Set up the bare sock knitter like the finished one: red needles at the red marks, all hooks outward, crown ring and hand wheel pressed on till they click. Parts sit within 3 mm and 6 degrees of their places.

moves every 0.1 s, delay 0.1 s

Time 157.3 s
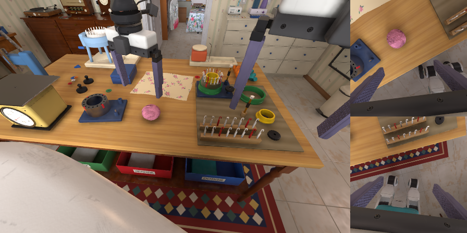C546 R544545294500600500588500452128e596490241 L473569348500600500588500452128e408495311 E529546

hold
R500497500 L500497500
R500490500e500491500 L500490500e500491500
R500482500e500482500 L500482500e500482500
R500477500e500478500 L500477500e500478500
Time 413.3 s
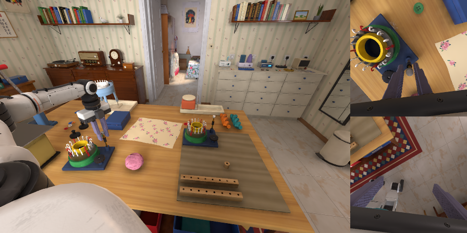C531 R609549247500600500570500428128e608506176 L409616389500600500551500586025e393542316 E546532

L500489500
L500480500
L500473500
L499463494
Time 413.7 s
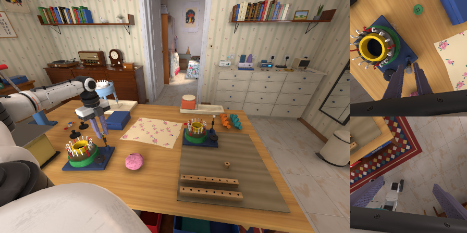C531 R609549247500600500570500428128e608506176 L409611389500600500551500586025e393541316 E546532

L497453485499500500540e495502492
L496456480499500500540e493504489
L496470480500500500540
L497485487500500500532
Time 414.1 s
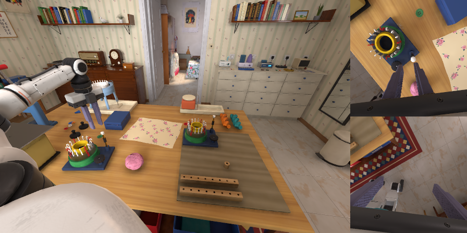C531 R609549247500600500570500428128e608505176 L409595385501600500551500586027e391542313 E546532

L499495495
hold
hold
hold
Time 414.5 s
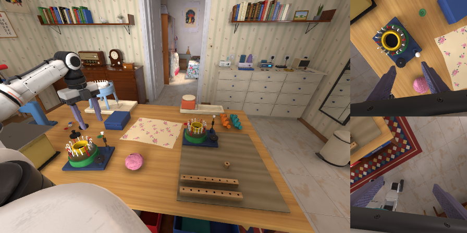C531 R609549247500600500570500428128e608506176 L408589381500600501551499586070e389542311 E546532

hold
L500500500
hold
hold
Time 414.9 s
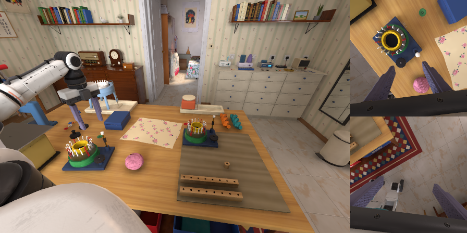C531 R609549247500600500570500428128e608506176 L408589381500600500551500586070e389542311 E546532

hold
hold
hold
hold
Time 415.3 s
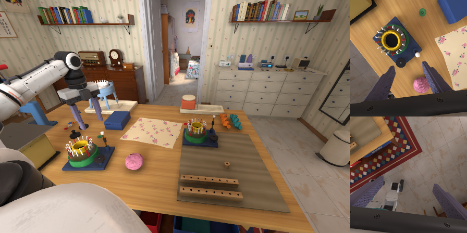C531 R609549247500600500570500428128e608506176 L408589381500600500551500586070e389542311 E546532

hold
hold
hold
hold
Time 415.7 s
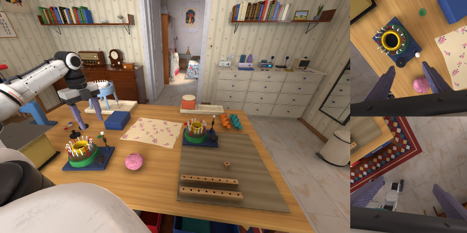C531 R609549247500600500570500428128e608506176 L408589381500600500551500586070e389542311 E546532

hold
hold
hold
hold
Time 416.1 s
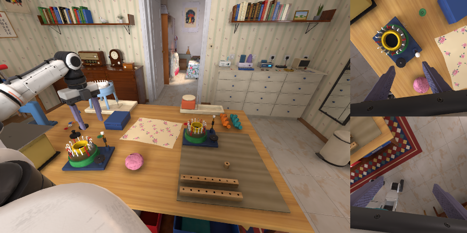C531 R609549247500600500570500428128e608506176 L408589381500600500551500586070e389542311 E546532

done
